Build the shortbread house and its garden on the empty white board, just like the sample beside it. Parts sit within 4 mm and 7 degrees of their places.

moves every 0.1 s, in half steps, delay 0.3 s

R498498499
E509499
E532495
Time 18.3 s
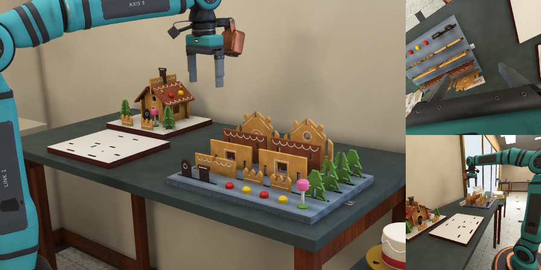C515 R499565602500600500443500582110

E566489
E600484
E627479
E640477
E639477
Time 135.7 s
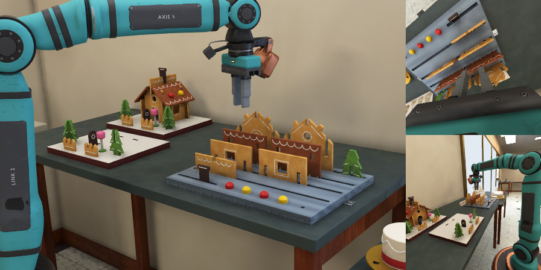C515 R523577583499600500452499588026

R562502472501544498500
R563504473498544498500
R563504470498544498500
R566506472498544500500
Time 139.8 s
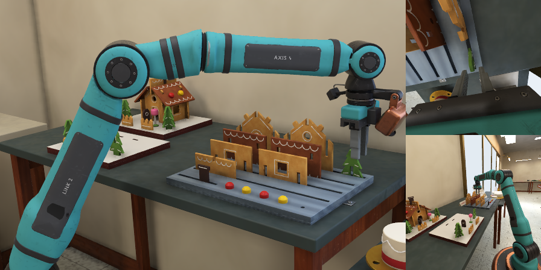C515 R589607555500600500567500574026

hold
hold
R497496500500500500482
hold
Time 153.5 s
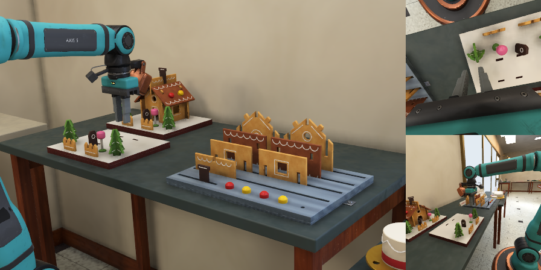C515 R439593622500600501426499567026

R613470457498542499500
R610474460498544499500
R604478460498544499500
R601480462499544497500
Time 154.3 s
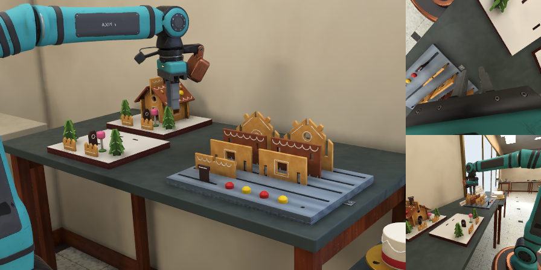C515 R478582609499600501464499593026

R592488465498544500500
R593488465500544498500
R594488464500544498500
R594488464500544498500
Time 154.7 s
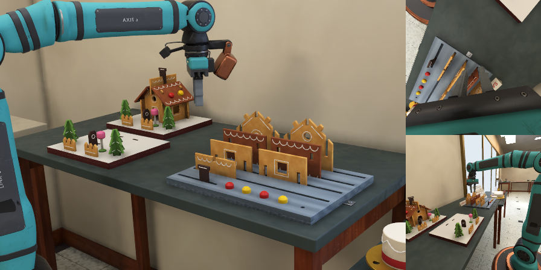C515 R496579602499600500493500600026

R598490464498544498500
R601490464498544498500
R605492461500544500500
R610494458500542500500
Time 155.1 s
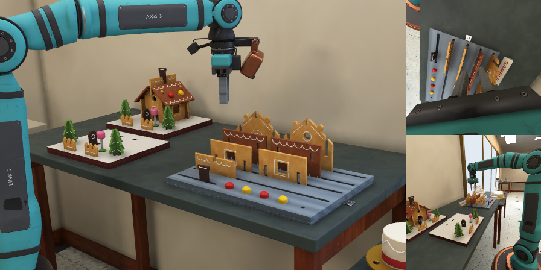C515 R513577596500600501521499598026

R616498456500540500500
R618500457499538498500
R613506458499532498500
R603510462499524498500
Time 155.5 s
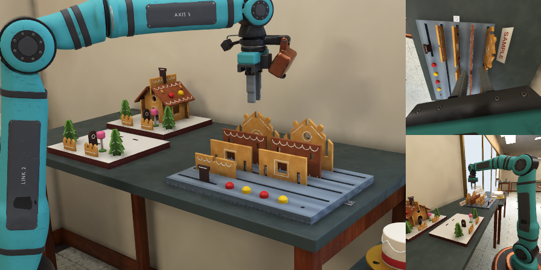C515 R533576589500600501547500588026

R583518470499514498500
R563524475
R535528488
R516526494
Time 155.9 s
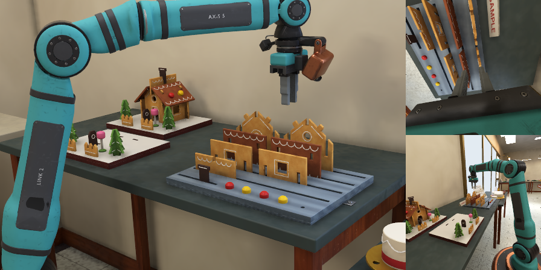C515 R554577581500600500565500576026

R501516499
R497506500
hold
hold
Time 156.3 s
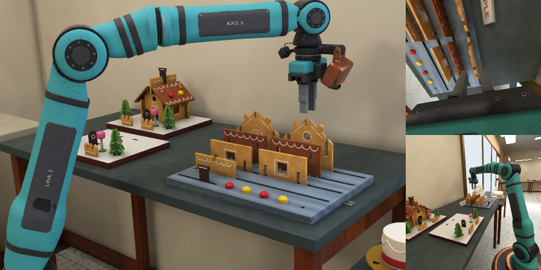C515 R563582578500600500567500574026

hold
hold
hold
R496496501
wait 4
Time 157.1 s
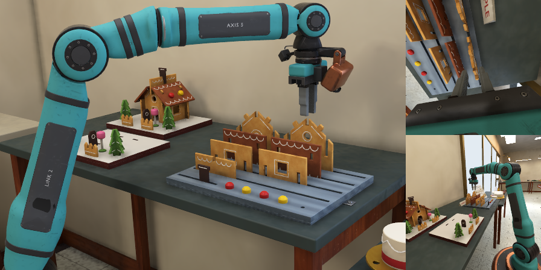C515 R563583578500600500567500575026

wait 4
R499496501500500500474
hold
hold
hold
R496498501500500500526
hold
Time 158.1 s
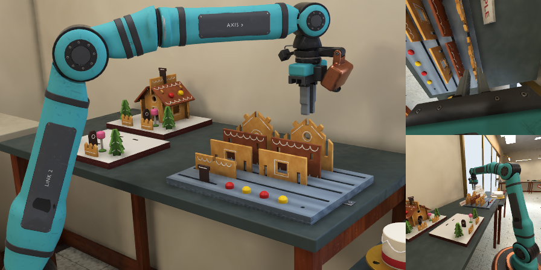C515 R563583578500600500567500575005

hold
R497496500
hold
hold
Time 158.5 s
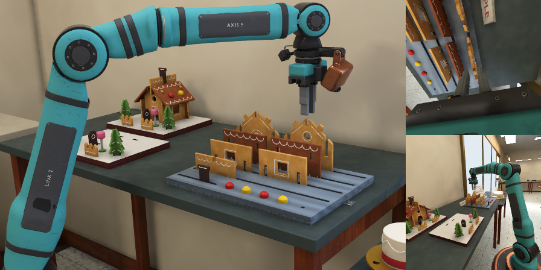C515 R563583578500600500567500575026

hold
R497506500
R497518500
R497530500
R499538501
R499540501
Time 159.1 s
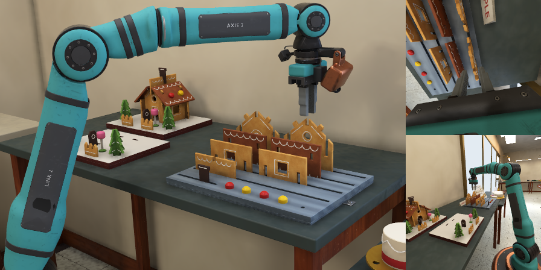C515 R563584578500600500567500575026

R499538501
R497530500
R497520500
hold
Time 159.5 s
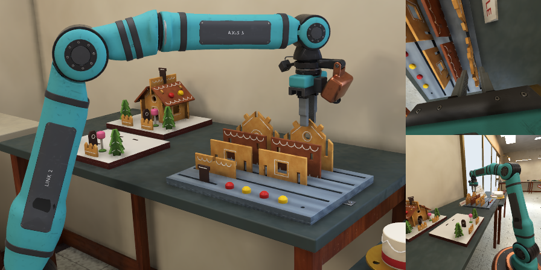C515 R563592578500600500567500575026

R496502501
hold
R497498500500500500482
hold
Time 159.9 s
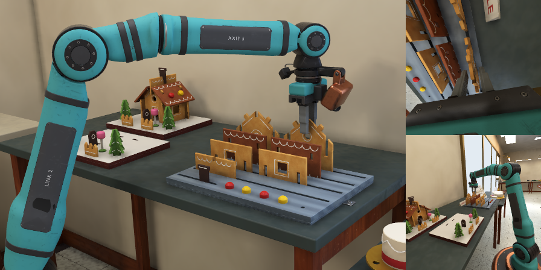C515 R563595578500600500567500575026

hold
hold
hold
hold
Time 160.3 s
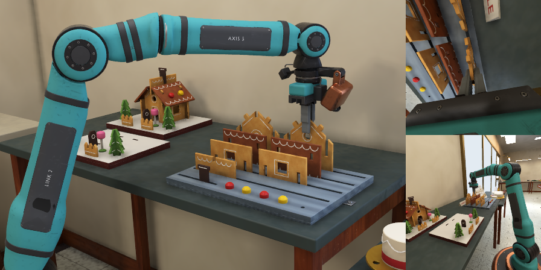C515 R563595578500600500567500575007

R496484501
R496470501
R496454501
R497448500
R499434501
R499420501
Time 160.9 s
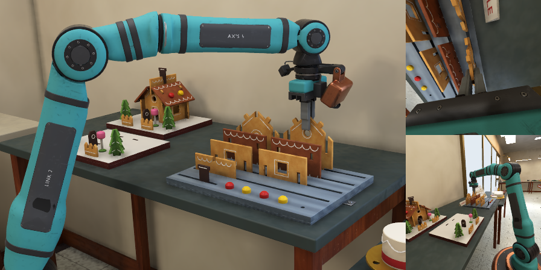C515 R563592578500600500567500575007

R494400503
R484386506
R465382515
R448388525
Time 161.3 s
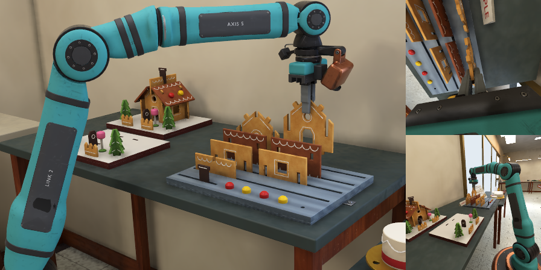C515 R563580578500600500567500575007

R424406535
R408424544
R394442549
R388456555
